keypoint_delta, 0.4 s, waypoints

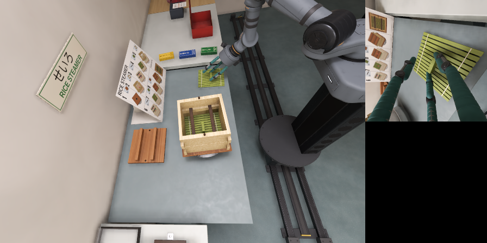R 46 778 800, -67 74 5, 43 33 84, 58. Base. Camera 813, -13 85 51, 99 16 0

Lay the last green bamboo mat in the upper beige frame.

R492447502506504506495497490 B500500500
